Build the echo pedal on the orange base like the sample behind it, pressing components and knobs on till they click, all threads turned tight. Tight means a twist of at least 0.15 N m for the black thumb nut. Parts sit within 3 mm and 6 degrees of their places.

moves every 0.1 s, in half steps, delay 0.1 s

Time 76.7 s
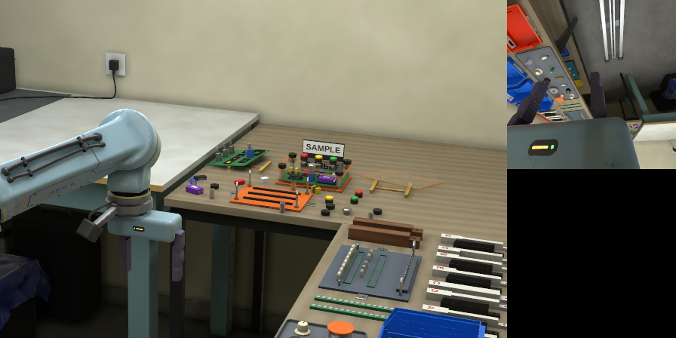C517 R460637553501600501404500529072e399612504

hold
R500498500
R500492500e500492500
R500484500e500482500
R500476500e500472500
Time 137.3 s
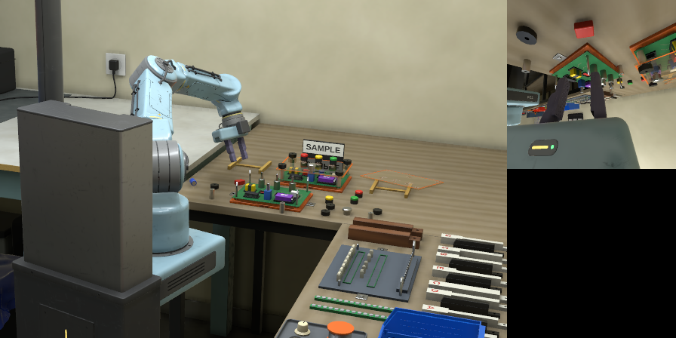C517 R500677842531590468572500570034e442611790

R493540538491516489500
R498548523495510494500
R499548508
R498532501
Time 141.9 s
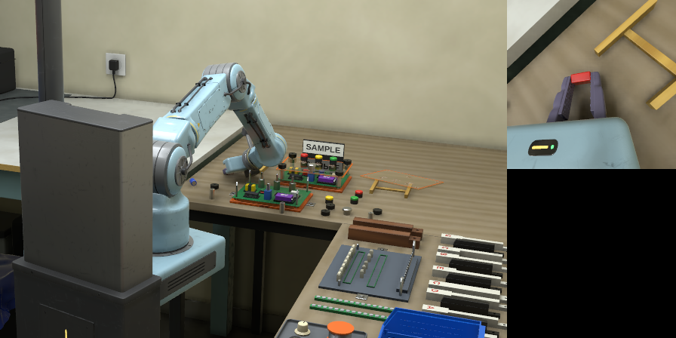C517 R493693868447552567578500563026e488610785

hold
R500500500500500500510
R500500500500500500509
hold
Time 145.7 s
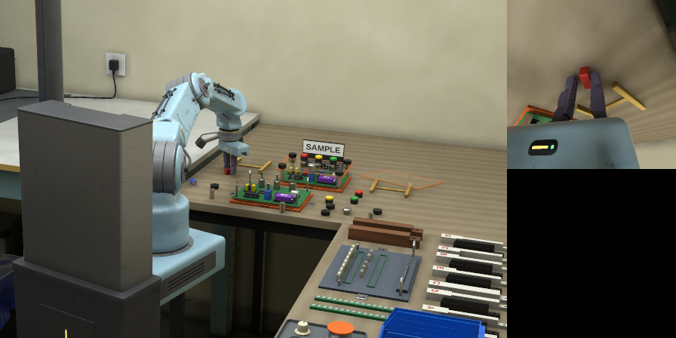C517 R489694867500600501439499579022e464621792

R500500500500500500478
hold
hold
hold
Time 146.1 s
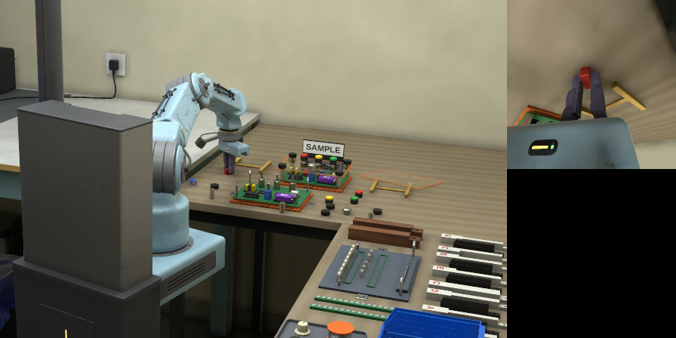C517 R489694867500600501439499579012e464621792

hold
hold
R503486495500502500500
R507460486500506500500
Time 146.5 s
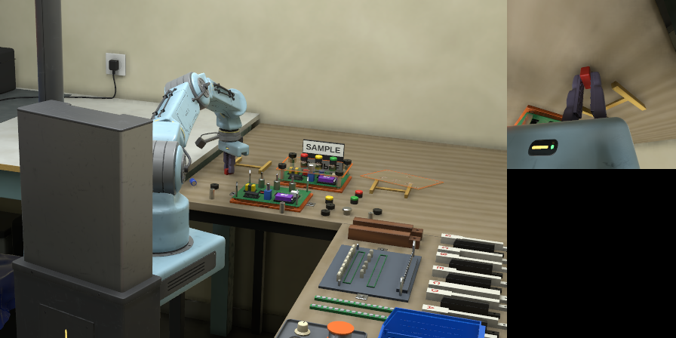C517 R489694867500600501439499579011e464621792

R516448470500516500500e483440486
R531458444500530500500
R541470425500538500500
R546470415500542500500
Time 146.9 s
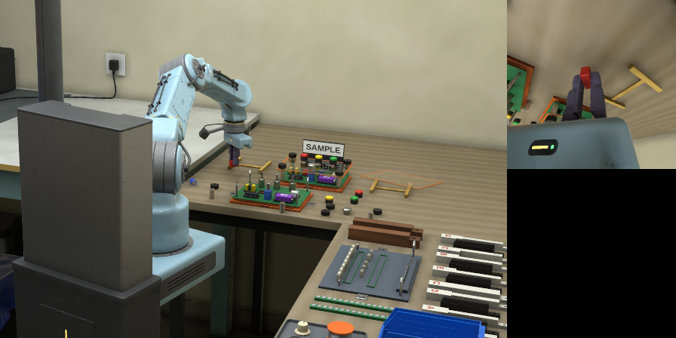C517 R494685858500600501453499588011e460608789

R549468413497546500500
R550468409497548500500
R552468407500548500500
R549468410500548500500
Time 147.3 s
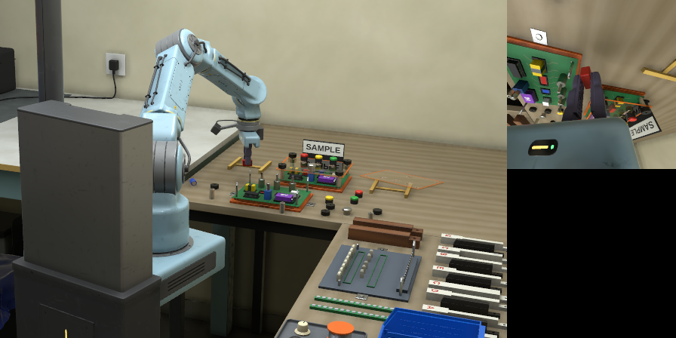C517 R504678839500600501486499599011e459592782

R549472410498548501500
R546486415498544501500e501468480
R541506425500538500500
R526538448499526498500
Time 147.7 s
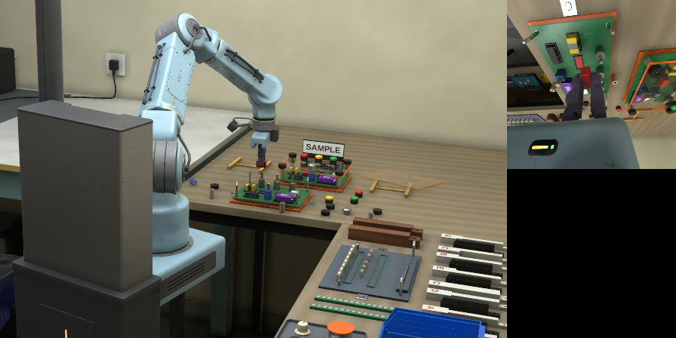C517 R515674820500600501520499598011e460581776

R515560474499514498500
R505564490
R503550497
R500528500
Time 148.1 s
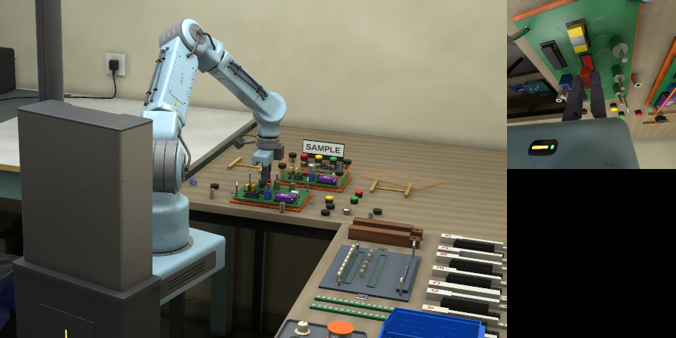C517 R518686814500600501530499595011e462585779

hold
hold
hold
hold
R498504501
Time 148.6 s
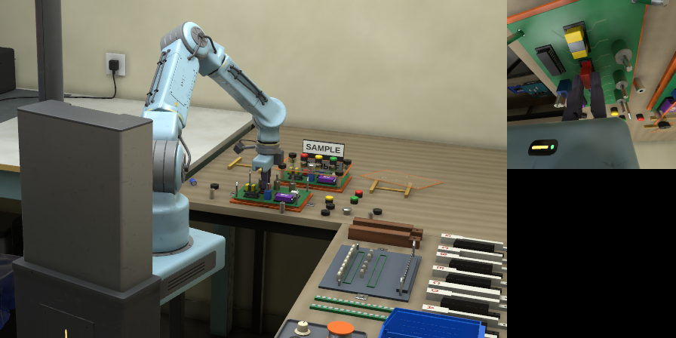C517 R518688814500600501530499596011e463587780

R497508503
R497510503
R498508501
R500506500
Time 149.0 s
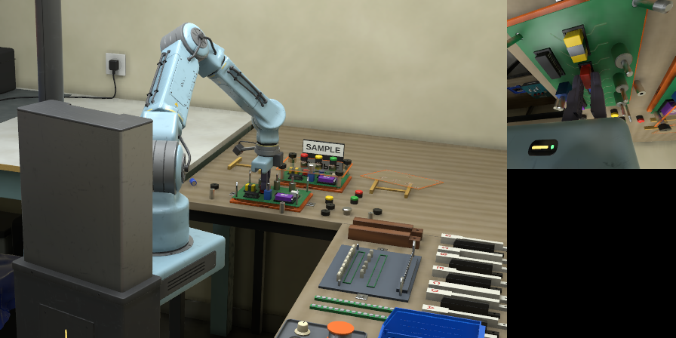C517 R517689815500600501530499596011e463588780

R500504500
hold
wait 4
R500512500
R500522500
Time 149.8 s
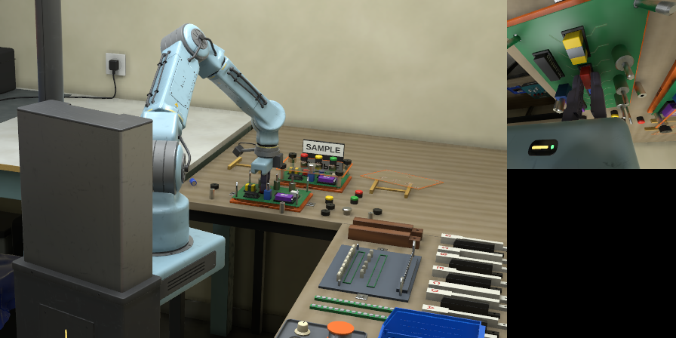C517 R517690815500600501530499596011e463588780

R499532498
R499540498498498501500
hold
hold
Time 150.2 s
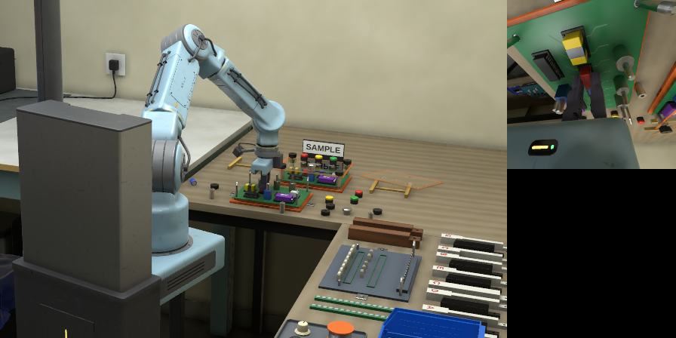C517 R517690815500600501529499596011e463589781

R499530498
R499518498
R499506498
R499496498500500500500
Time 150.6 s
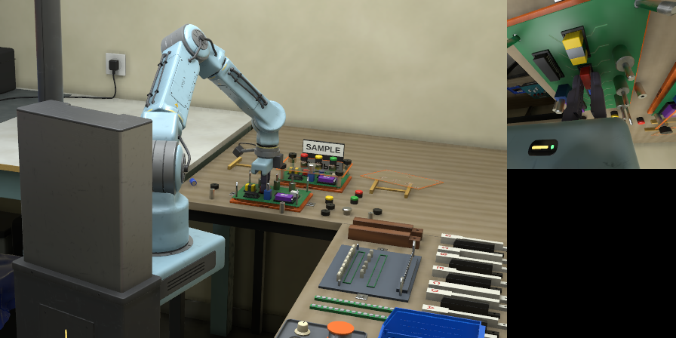C517 R517690815500600501529499596011e463588781

R499494498
hold
hold
hold
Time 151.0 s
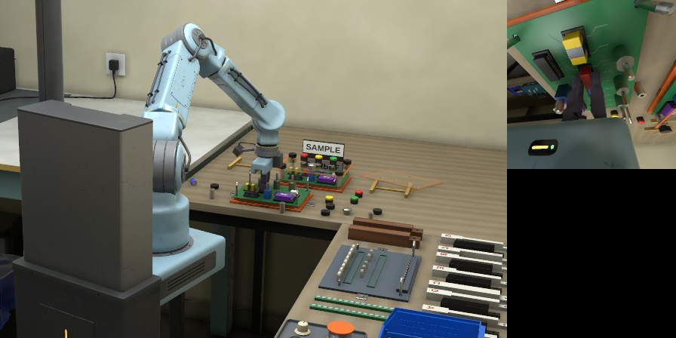C517 R517690815500600501529499596011e463588780

hold
R502500499
hold
R500500500
R499500498
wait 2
R500498500500500500514
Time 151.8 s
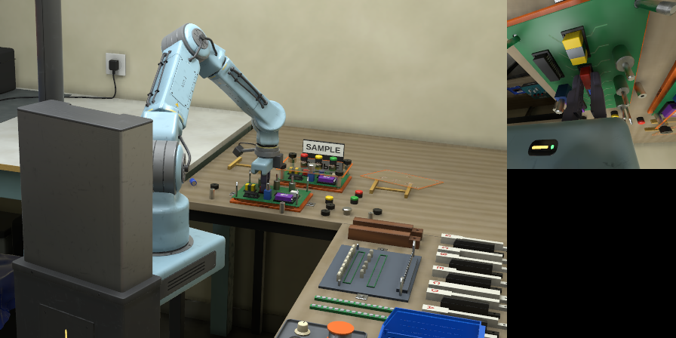C517 R517690815500600501529499596011e463588780

hold
hold
hold
R500500500
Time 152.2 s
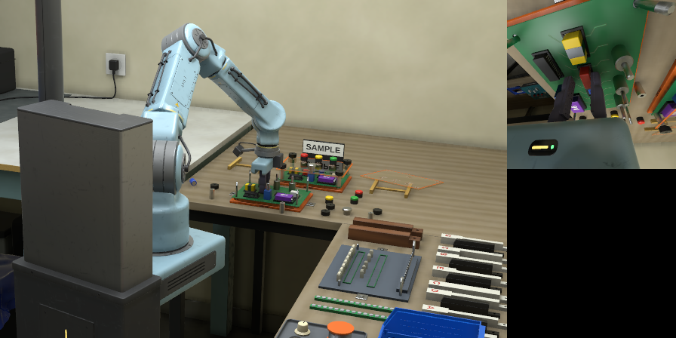C517 R517690815500600501529499596026e463588780

R501502502
R500488503500498500500
R495466504500494500500
R477460510500472500500
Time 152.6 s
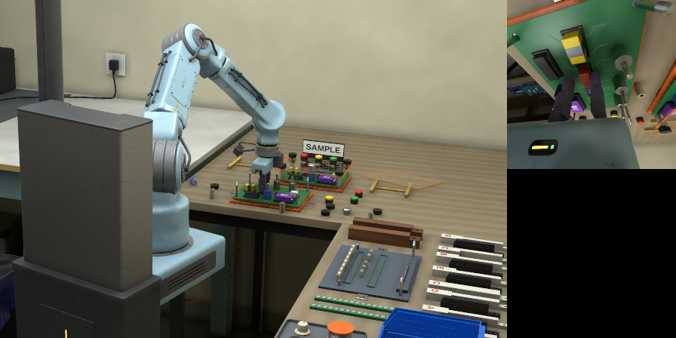C517 R517689815500600501529499596026e463587780

R446478520500438500500
R424494529500416500500e473480487
R423498530499412498500e475484490
R421500528499410498500e481484490
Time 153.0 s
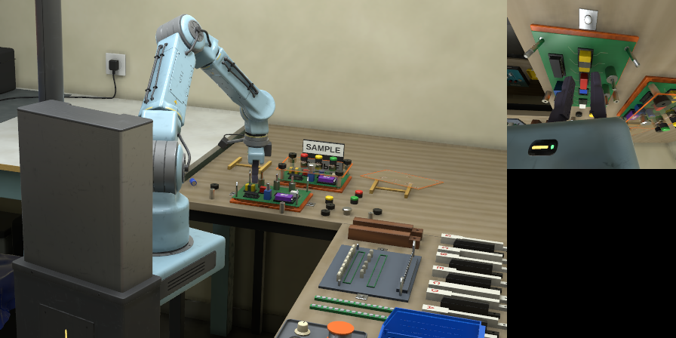C517 R507684819500600501489499599026e459582776

R420498530500408500500e484486490
R420500530500410500500
R421500531500410500500
R423498530500412500500
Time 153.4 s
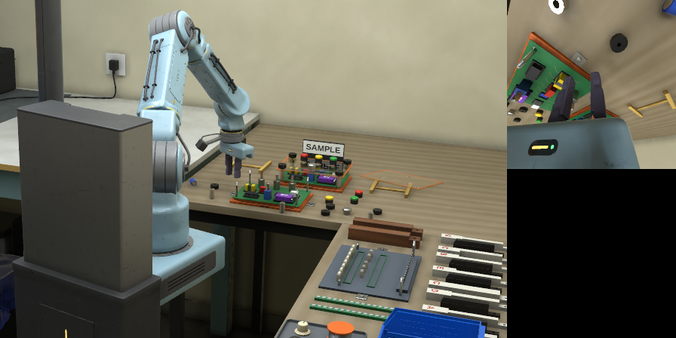C517 R490684826500600501428500570026e455578774

R421498528498410501500
R423500530498412501500
R423500530500412500500
R436506524500428500500
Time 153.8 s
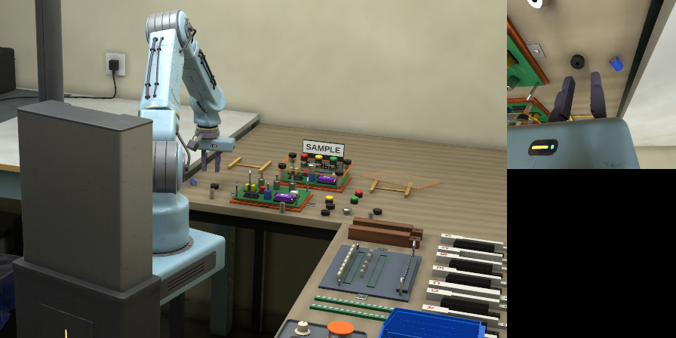C517 R472683833500600500400500508026e453578774

R458520515500454500500
R482522507501478502500
R494512502501492502500
R500502500
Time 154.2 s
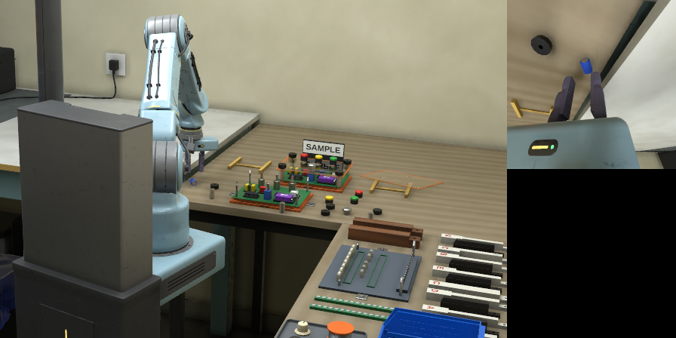C517 R463686836500600501405500470026e452581776

hold
hold
hold
R500516500
R498530501500502500500
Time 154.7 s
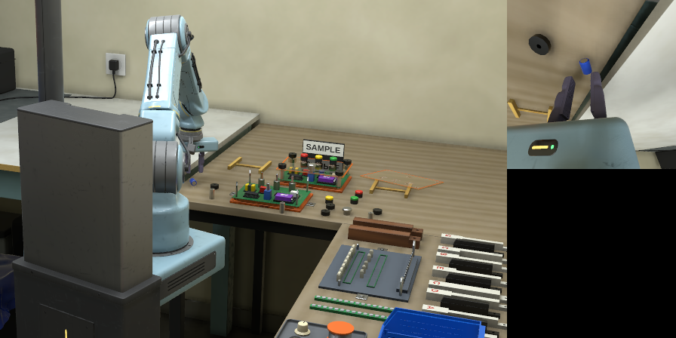C517 R463686836500600501405500470026e452581776

R498536501
R498530501e491520514
R501522502e492514509
R501510502e498506504
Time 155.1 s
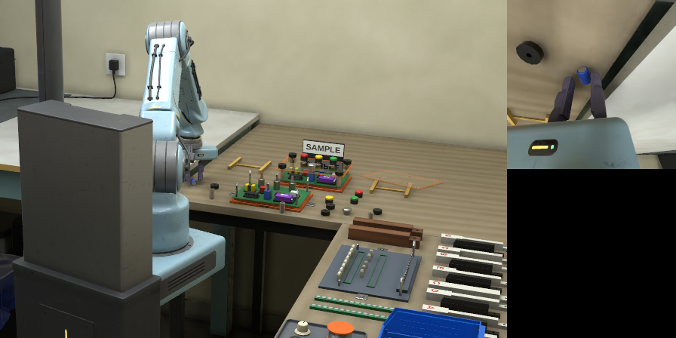C517 R462693837500600501404500471026e452585779

Re503502500
hold
hold
hold
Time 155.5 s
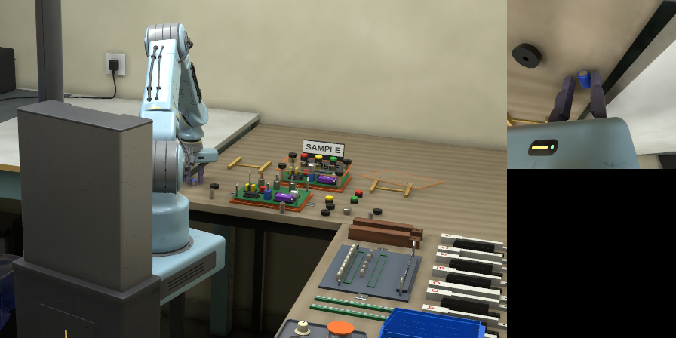C517 R463695837500600501404500471026e452586779

R500500500500500500474
hold
hold
hold
hold
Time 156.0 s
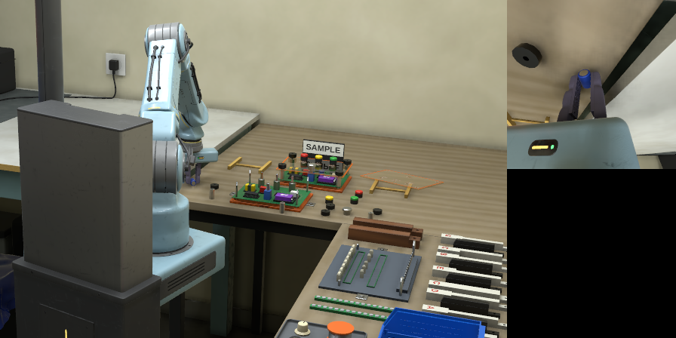C517 R463695837500600501404500471016e452586779

hold
R506490500496496498500
R516472500489490496500
R531470502478476490500
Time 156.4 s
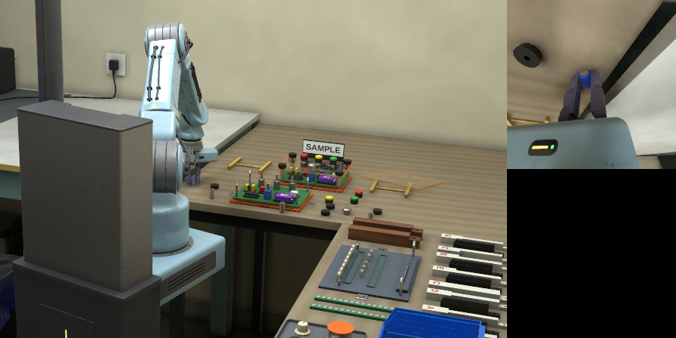C517 R463694837500600500405500469015e452586779

R552486505464462483500
R563500509458454476500
R569502509458450470500
R567500510460450466500
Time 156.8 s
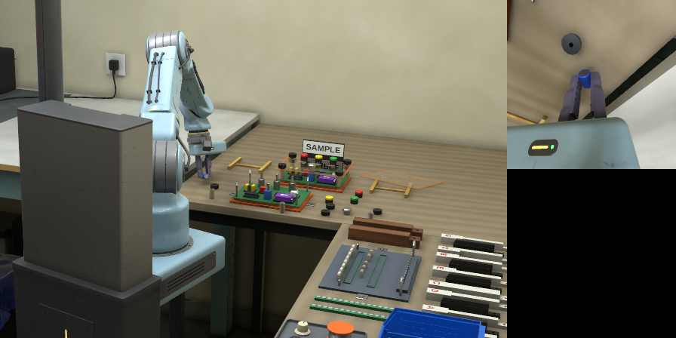C517 R473690838515596478416501446015e452593784

R571500512464450462500
R573498514467450459500
R571496515470452457500
R568496518476452454500
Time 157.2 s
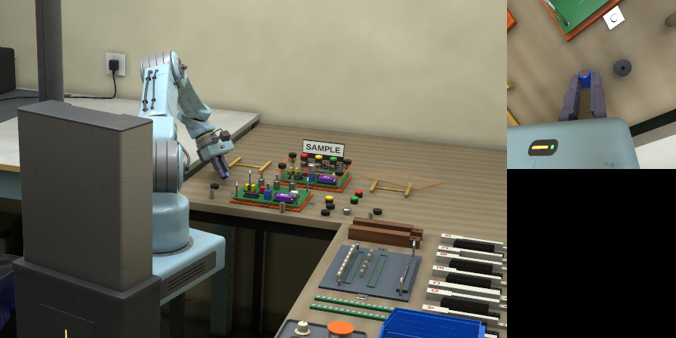C517 R489690840551579465442501419015e447608789

R567496519481450453500
R553504515487458461500
R532522509493474474500
R517524504497488487500
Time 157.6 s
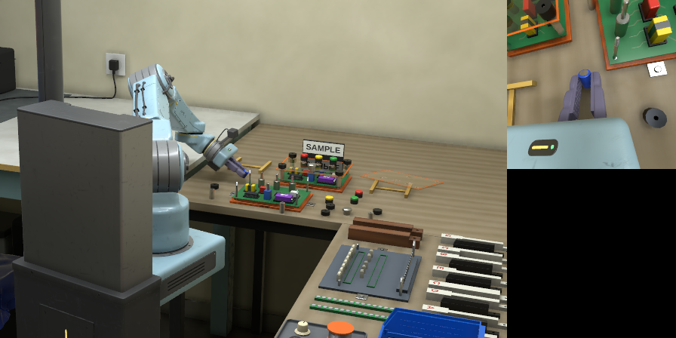C517 R502690843582552478473501404015e439617791

R505514503
hold
hold
hold
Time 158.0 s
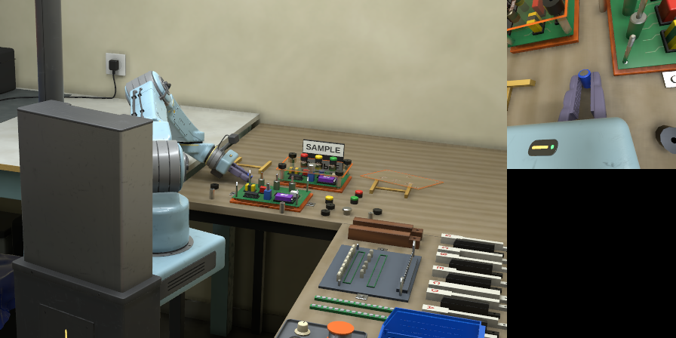C517 R505693844586547481478501402015e438621792

hold
R499500498500500500511
hold
R500500500
hold
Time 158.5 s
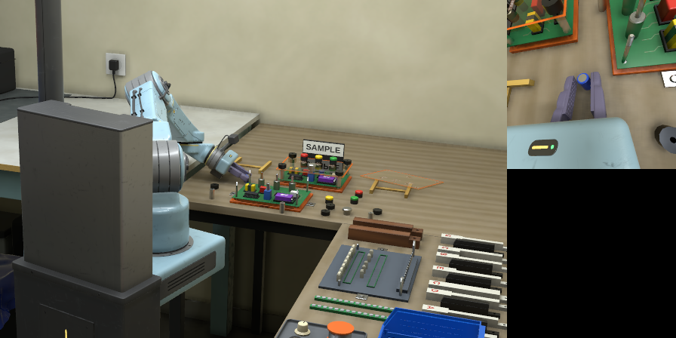C517 R504693844586547481478501402026e438621791

R502500499
R499500496
R499488496501500502500
R500464497501500504500
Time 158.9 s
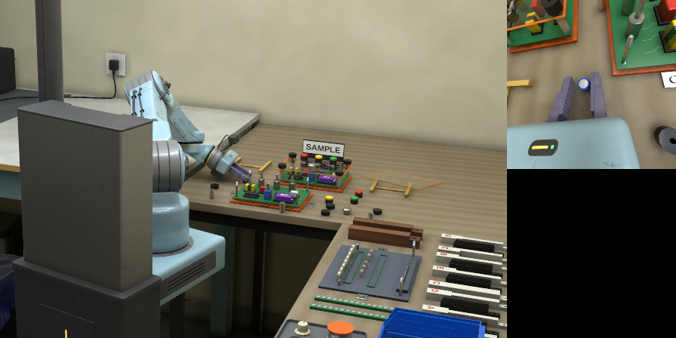C517 R505693844586547481478501402026e438620791

R502458499504500517500
R502476499507500536500
R502490499509500547500
R500494500511500552500
